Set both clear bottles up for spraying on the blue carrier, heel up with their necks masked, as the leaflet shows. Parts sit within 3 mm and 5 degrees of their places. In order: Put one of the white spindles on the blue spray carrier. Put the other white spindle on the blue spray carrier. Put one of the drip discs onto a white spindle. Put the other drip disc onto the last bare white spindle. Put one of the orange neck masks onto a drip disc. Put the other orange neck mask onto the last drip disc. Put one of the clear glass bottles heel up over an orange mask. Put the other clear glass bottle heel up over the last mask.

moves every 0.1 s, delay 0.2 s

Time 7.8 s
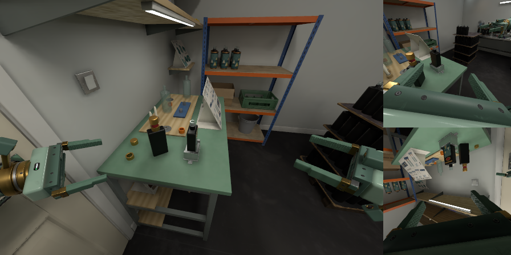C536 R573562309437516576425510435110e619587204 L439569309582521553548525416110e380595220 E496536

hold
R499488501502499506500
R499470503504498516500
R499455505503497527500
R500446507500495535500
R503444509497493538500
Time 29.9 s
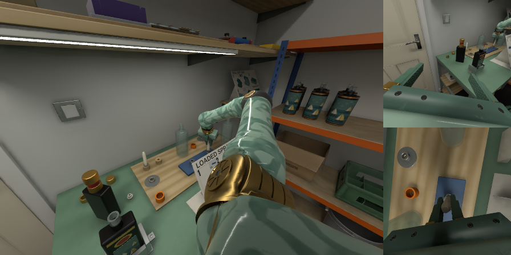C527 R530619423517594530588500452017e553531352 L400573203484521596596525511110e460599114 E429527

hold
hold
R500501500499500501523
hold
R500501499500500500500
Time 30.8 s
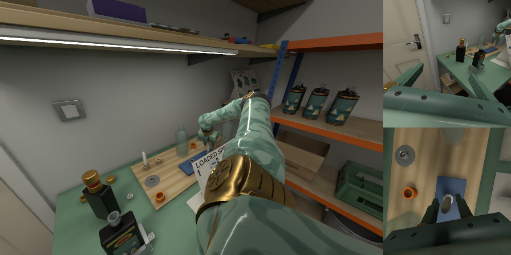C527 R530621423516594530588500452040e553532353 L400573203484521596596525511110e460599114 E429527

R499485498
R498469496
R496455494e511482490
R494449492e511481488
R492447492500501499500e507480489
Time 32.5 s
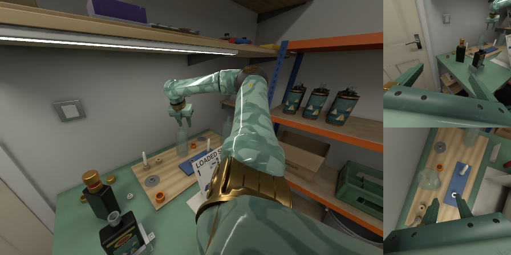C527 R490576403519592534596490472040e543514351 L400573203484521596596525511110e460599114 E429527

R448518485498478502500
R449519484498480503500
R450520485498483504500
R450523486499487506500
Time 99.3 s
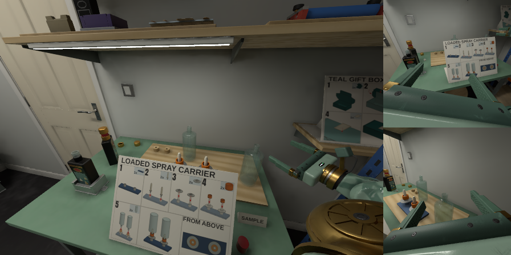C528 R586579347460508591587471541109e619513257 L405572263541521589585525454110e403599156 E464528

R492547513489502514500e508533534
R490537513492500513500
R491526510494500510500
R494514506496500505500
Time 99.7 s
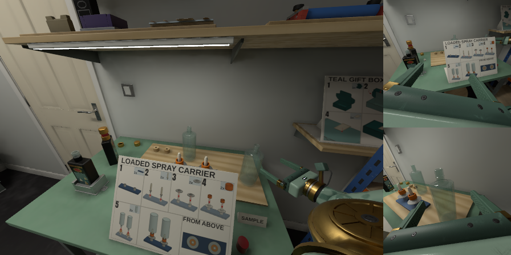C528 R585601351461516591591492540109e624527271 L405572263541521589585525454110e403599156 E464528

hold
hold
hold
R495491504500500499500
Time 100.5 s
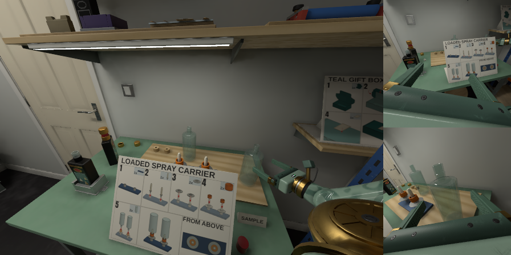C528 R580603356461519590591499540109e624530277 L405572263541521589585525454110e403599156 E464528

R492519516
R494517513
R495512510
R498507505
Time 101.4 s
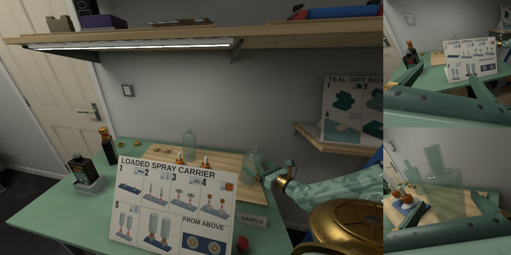C528 R575611365460519590591498541109e621539290 L405572263541521589585525454110e403599156 E464528

R494515512
R495513510
R498507505
hold
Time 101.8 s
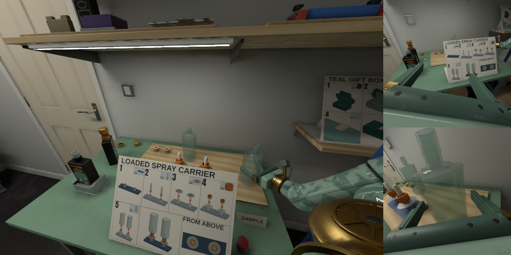C528 R573616369461520590592498540109e619542294 L405572263541521589585525454110e403599156 E464528

R500500500
R500500500500500500467
hold
hold
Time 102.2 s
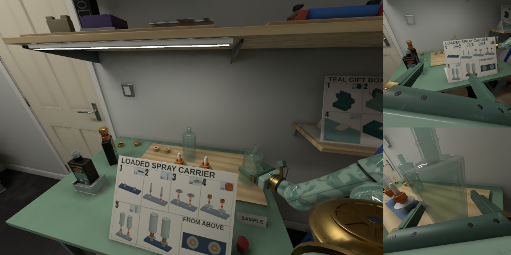C528 R573618370461520590592498540109e618544297 L405572263541521589585525454110e403599156 E464528

hold
hold
hold
R500490499501499497490
R499481499504497493500e507492484
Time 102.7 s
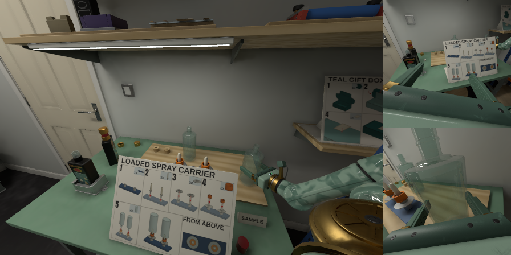C528 R572618370461520590592498540084e618544297 L405572263541521589585525454110e403599156 E464528

R494477499508493486500e507492483
R489477497512489480500
R484476496513486478500
R482476496514485478500
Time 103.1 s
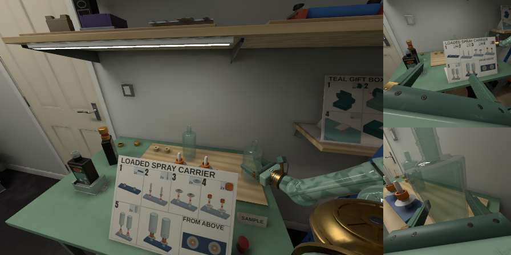C528 R571611370458520588587480546083e621541292 L405572263541521589585525454110e403599156 E464528

R480475495515484479500
R478474495516483479500
R478474494516484480500
R478474494517484481500
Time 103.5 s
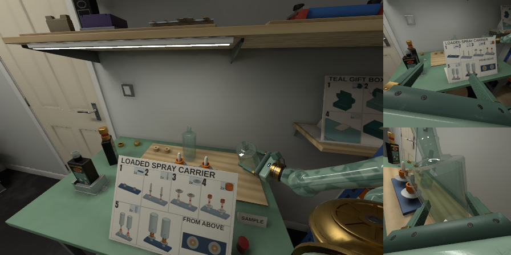C528 R563601368444519581562444555083e622536287 L405572263541521589585525454110e403599156 E464528

R478475494517484482500
R479477495518485482500
R480478496519485482500
R481479496520485483500
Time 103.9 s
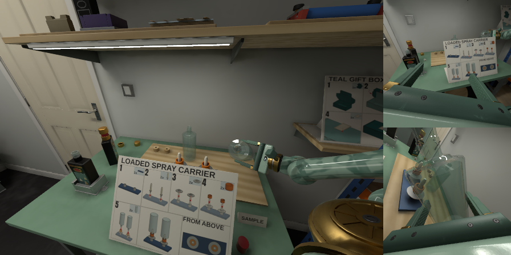C528 R553591366431519570527417549084e622532284 L405572263541521589585525454110e403599156 E464528

R483481496520486484500
R483482496521487484500
R484483497521487484500
R484483497522488484500
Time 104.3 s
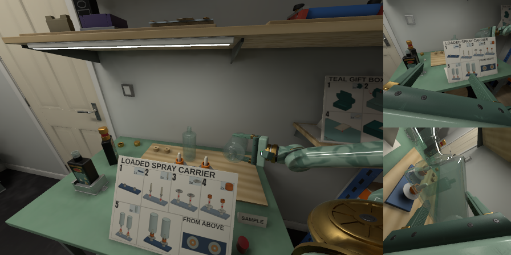C528 R545583365422519559494403524084e622530284 L405572263541521589585525454110e403599156 E464528

R484485498523489484500
R482486498523489485500
R480488498523490486500
R478490499524492486500
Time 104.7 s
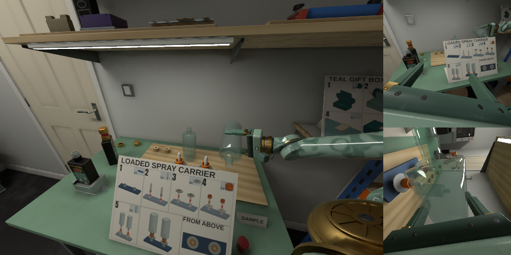C528 R538577365417522551468406488084e621529286 L405572263541521589585525454110e403599156 E464528

R476491500525493485500
R472494500525494485500
R468497501525495485500
R466499502524495485500
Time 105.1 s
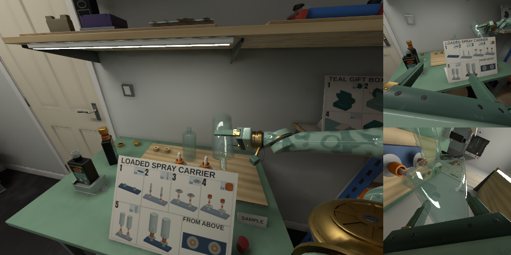C528 R527573365416524548452427451083e620532289 L405572263541521589585525454110e403599156 E464528

R466501502524496485500
R468503502523497486500
R471502503522498486500
R477502503521499486500
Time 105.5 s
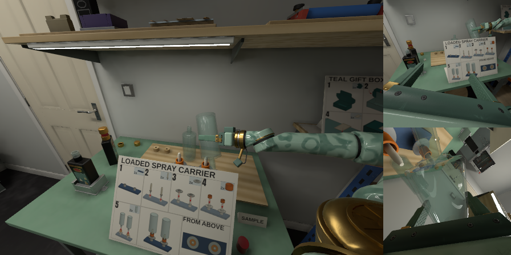C528 R513574366418526551443462427083e618543298 L405572263541521589585525454110e403599156 E464528

R484501503517499489500
R491500502512498492500
R497499501506499496500
R500499499502500499500
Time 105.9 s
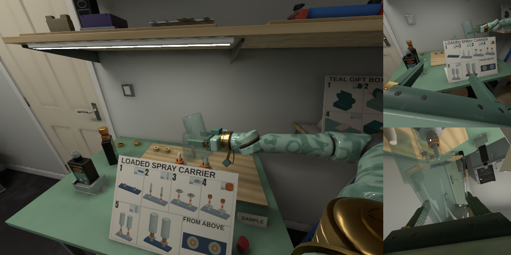C528 R504575368422526556441496420084e612547307 L405572263541521589585525454110e403599156 E464528

R500498499
hold
R499498501501500501500
R490495507504500506500
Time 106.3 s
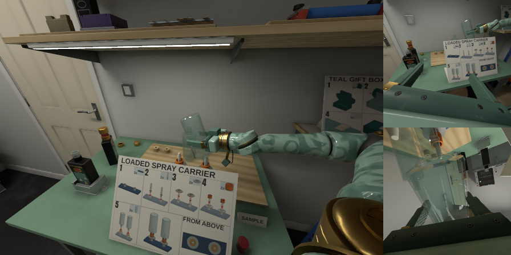C528 R503575368422526557441500419084e611547309 L405572263541521589585525454110e403599156 E464528

R479493515507500510500
R472492520509500513500
R469491522510500515500
R470491520511500515500
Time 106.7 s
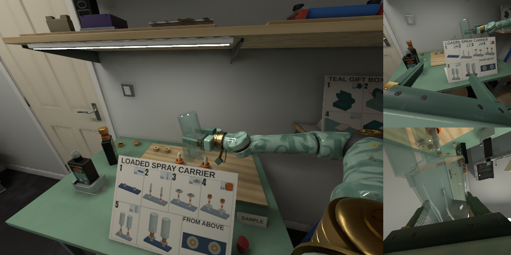C528 R497574373420514558441500419084e607549313 L405572263541521589585525454110e403599156 E464528

R472493518510500514500e468513524
R478498514508500511500e473512518
R485503510505500508500e478510513
R493507506503501504500
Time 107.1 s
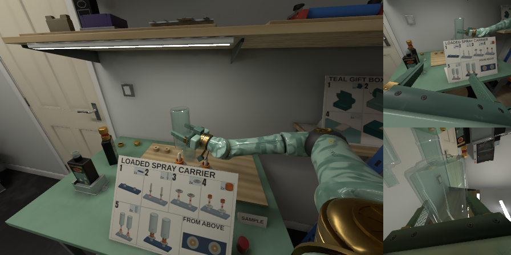C528 R484571382419488558442500419083e594554325 L405572263541521589585525454110e403599156 E464528

R498510502
R501511500
R500511499
R500514499
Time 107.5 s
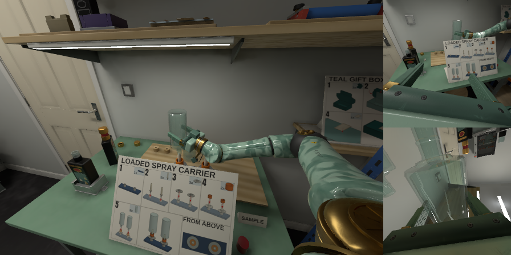C528 R481575384420482558441501419083e587557328 L405572263541521589585525454110e403599156 E464528

R500518500
R501520500
R500521499
R500519499
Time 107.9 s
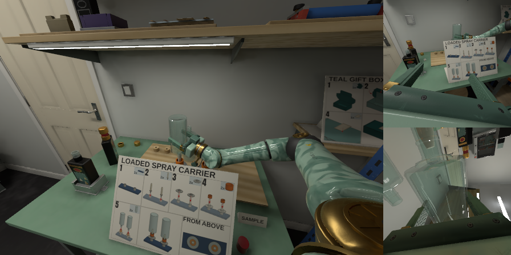C528 R481582384420481557441501419083e586560329 L405572263541521589585525454110e403599156 E464528

R500516500
R500511500
R501507500
R500503499500500500500
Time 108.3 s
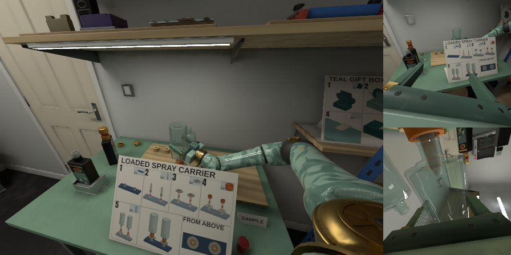C528 R481591384420482557441501419083e583564329 L405572263541521589585525454110e403599156 E464528

hold
R500503500
hold
R500499500500500500500
hold
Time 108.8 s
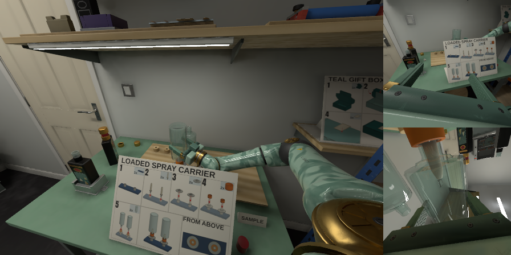C528 R481592384420481557441501419083e582565330 L405572263541521589585525454110e403599156 E464528

hold
hold
hold
hold
hold
